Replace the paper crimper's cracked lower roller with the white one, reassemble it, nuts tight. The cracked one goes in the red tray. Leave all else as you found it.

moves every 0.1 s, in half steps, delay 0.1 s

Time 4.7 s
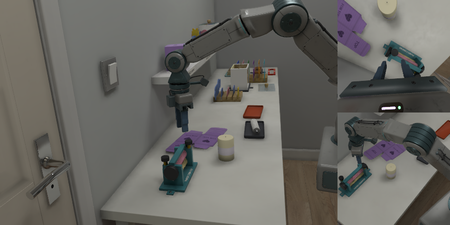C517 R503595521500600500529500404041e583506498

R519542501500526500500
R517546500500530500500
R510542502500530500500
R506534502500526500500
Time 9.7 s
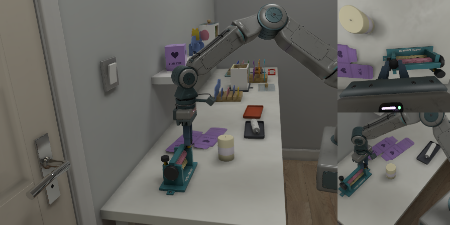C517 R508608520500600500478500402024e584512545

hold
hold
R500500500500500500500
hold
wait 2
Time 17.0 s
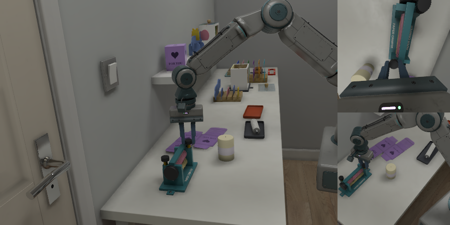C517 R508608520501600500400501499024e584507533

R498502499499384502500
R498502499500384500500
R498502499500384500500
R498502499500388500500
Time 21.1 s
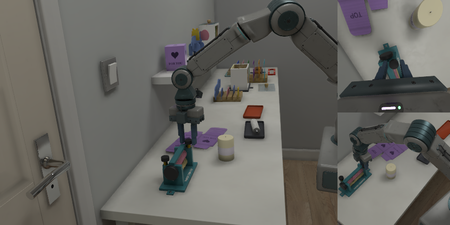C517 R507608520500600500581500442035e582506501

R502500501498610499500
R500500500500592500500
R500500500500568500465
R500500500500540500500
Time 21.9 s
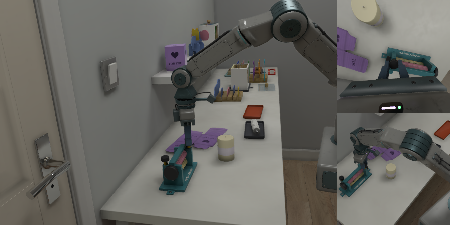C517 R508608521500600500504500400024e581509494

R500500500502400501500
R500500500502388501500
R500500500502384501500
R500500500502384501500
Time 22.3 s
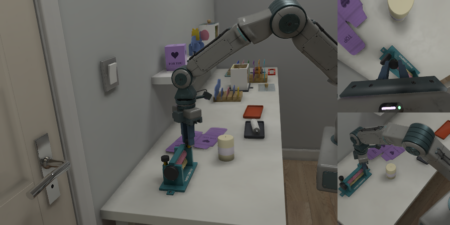C517 R508608521500600500562500422024e582507500

R500500500502384501500
R499500502502384501500
R499498502502384501500
R499498502502384501500
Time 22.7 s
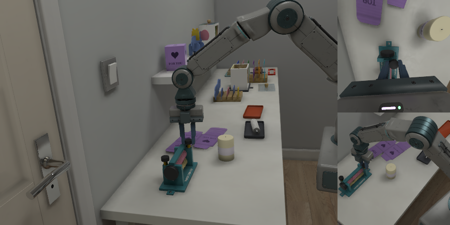C517 R508608520501600499600499493024e583505507

R498498499501384503500
R498498499501384503500
R498498499501384503500
R497498501501384503500
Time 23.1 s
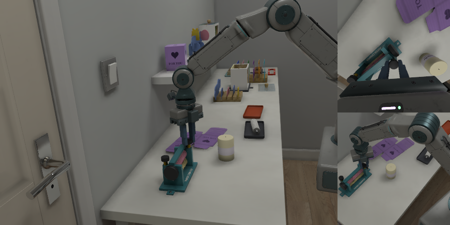C517 R508608520501600500573499569024e583505514

R497498501501384503500
R498498499501384503500
R498498499501382503500
R498498499501382503500
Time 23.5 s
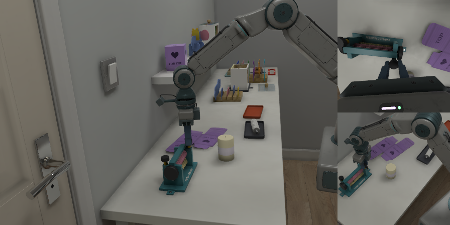C517 R508608520501600500498500600024e584505520

R498498499501384503500
R498498499501384503500
R498498499499384502500
R498498499499384502500
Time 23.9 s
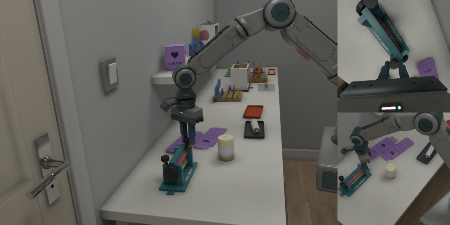C517 R508608520501600500425500566024e584506527

R498498499499384502500
R498496499499384502500
R498496499499384502500
R498496499500384500500
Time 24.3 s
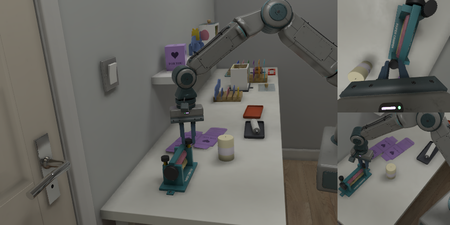C517 R508608520501600500401501489024e584508535

R498496499500384500500
R498496499500384500500
R498496499500386500500
R498496499500406500500
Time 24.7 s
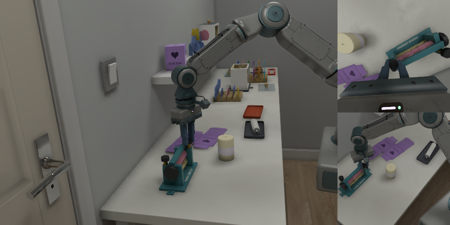C517 R508608520500600500441500420024e584511542

R498496499502432501500
R498496499502462501500
hold
hold
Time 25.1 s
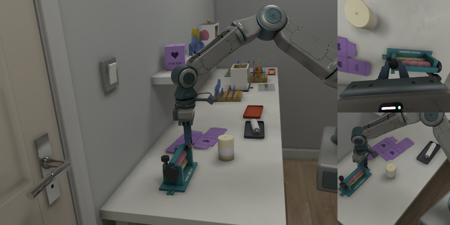C517 R507608520500600500488500401024e584513546

hold
R500500500500500500500
hold
hold
hold
R500500500500500500500
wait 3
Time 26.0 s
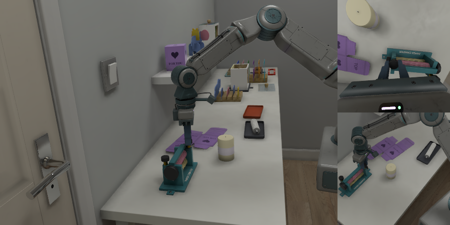C517 R507608520500600500490500401024e584513546

R500498500500506500511
R498496499500514500500
R498496499500530500500
R500500500500548500500
R502500501500574500500
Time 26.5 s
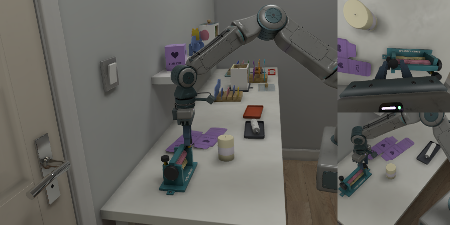C517 R507607520500600500479500402035e584513545

R502500501500596500500
R500500500499606502500
R500500500500608500500
R500500500500610500500
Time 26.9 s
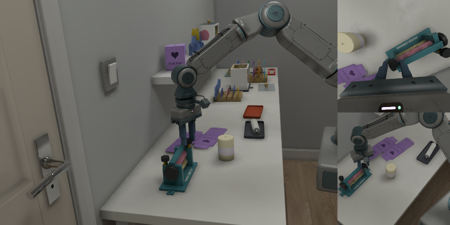C517 R507607520500600500426500433035e584509540

R500500500500610500500
R500500500500610500500
R500500500499608502500
R500500500499608502500
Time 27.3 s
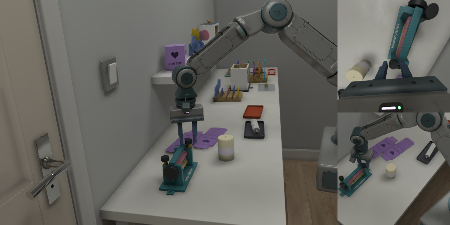C517 R507607520500600500400500504035e584507533

R502500501498610499500
R500500500498610499500
R500500500500608500500
R500500500500608500500
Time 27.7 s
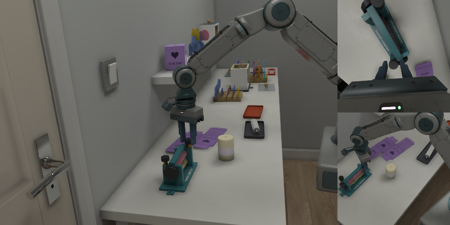C517 R507608520500600500432500573035e584505526

R502500501500610500500
R500500500500610500500
R500500500499608502500
R500500500497608501500
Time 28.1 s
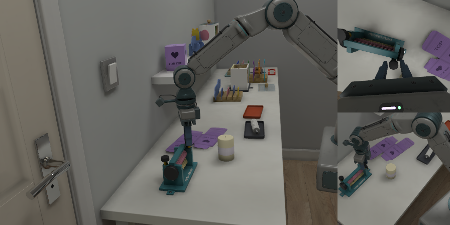C517 R507608521500600501503499600035e584505519

R502500501498606499500
R502500501500588500500
R500500500500564500465
R500500500500540500500
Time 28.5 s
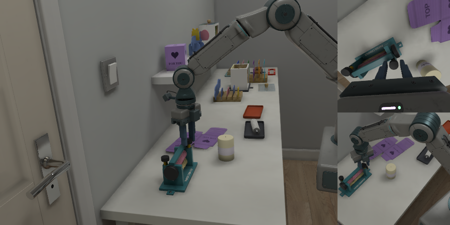C517 R507608521500600500569500573035e584504514

hold
R500500500500490500500
R500500500500462500500
R500500500500430500500
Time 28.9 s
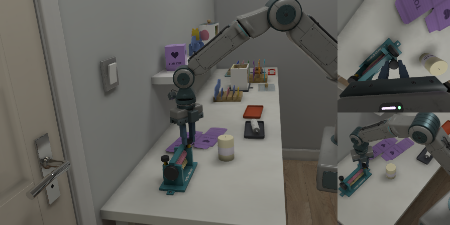C517 R508608521500600501579500562024e584504512

R500500500500404500500
R500500500500390500500
R500500500502388501500
R500498500502388501500
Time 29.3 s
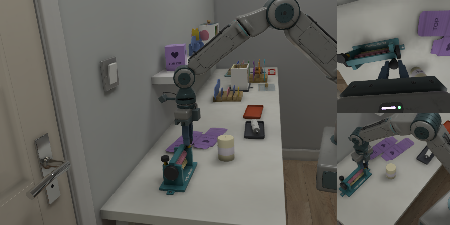C517 R507608521500600500529500596024e584504518

R500498500503388499500
R500498500502386501500
R500498500502386501500
R499498502504388501500
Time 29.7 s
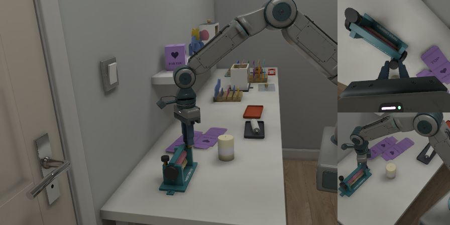C517 R508608520500600499451501587024e584505525

R499498502504388501500
R499498502504388501500
R499498502504388501500
R497498501504388501500
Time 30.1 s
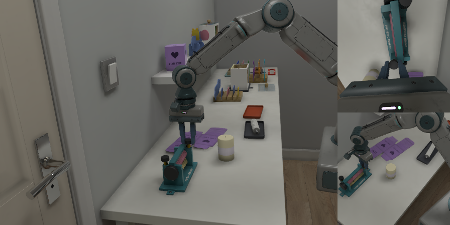C517 R508608520501600499403501525024e584507532

R497498501501386503500
R497496501501386503500
R497496501501388503500
R497496501501388503500
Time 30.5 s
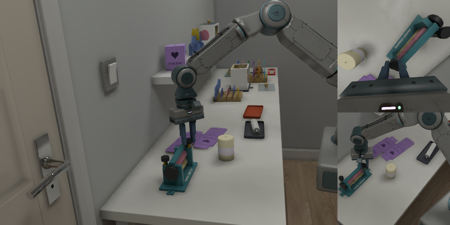C517 R508608520501600500415501447024e584509538

R497496501501390503500
R497496501501410503500
R497496501501434503500
R497496501501464503500
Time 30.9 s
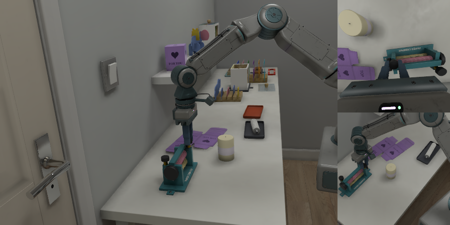C517 R508607520501600500473500404024e584512545

hold
hold
R498498499500508500500
R498494499499518502500
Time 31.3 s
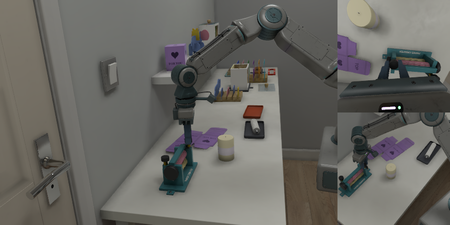C517 R508607520500600500489500401024e584513546

R498488499499536502500
R501484498500550500500
R500478500500564500500
R501476503500574500500
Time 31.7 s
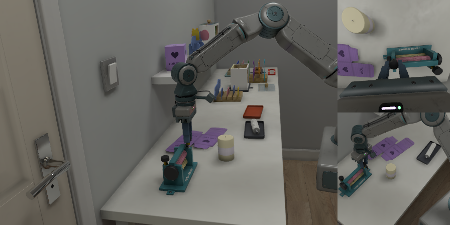C517 R507605520500600500467500406024e585511544

R507478509500578500500
R510486519500578500500
R516496532500576500500
R523502543500576500500
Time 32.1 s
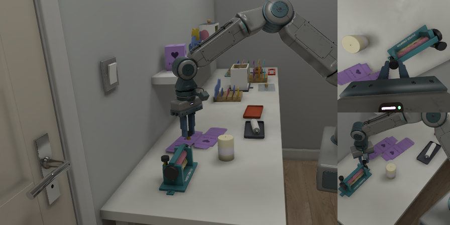C517 R508601522500600500423500436024e587506539

R525510548498576499500
R525518548498578499500
R521530542500578500500
R517540534500578500500
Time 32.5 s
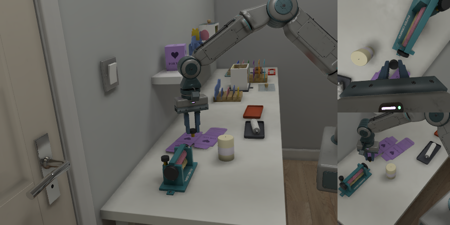C517 R513603531500600500401500486024e591503539

R514550526500576500500
R511558523500576500500
R510560519500574500500
R509556516500572500500
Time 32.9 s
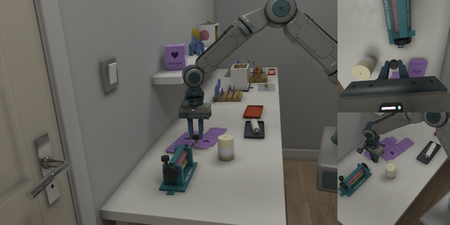C517 R516613537500600500408500540024e589504538

R508552514500560500500
R505546510500544500500
R502534507499526502500
R501526503
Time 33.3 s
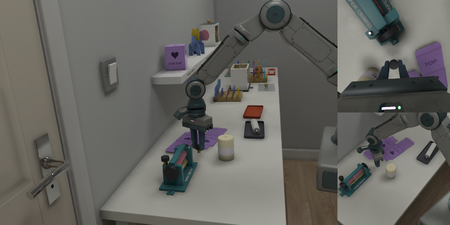C517 R517623540500600500434500575024e585508536

R502516501500502500500
R500510500
hold
hold
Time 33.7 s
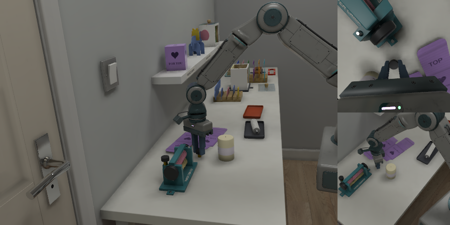C517 R518628541500600500437500578024e583509536

hold
R500502500
R500506500
R500508500
R500500500
hold
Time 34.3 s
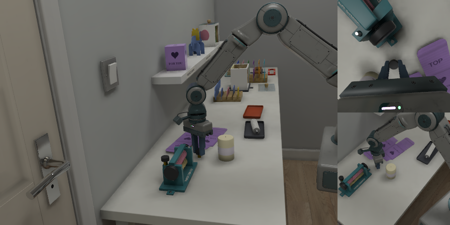C517 R518628541500600500437500578024e583510537

hold
hold
hold
hold
R500500500500502500517
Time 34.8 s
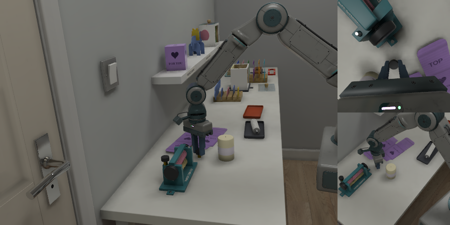C517 R518628541500600500437500578024e583510537

hold
hold
hold
R500496500500502500500
R500492500500510500500
